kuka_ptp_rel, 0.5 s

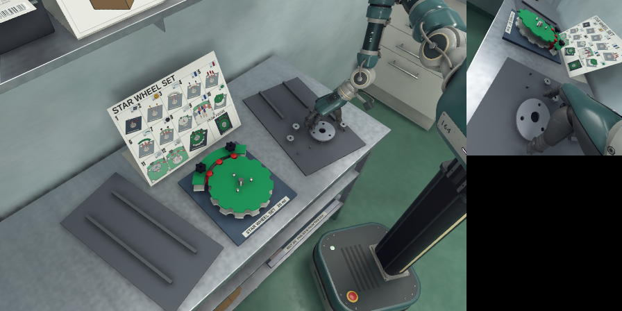R joints 25 101 -104 127 -45 -35 126, 198 -371 830, -4 -2 -100, 100 1 -4, 96, tips 15 -12 123, 24 101 126, 6 107 125, -10 41 66, -22 40 59. Torso joints 781. Base. Camera 719 400 1812, -14 -58 -80, -98 22 1

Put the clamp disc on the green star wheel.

PTP_REL {A1 -0.06, A2 -0.85, A3 -0.36, A4 -0.67, A5 -0.71, A6 -0.48, A7 0.50}
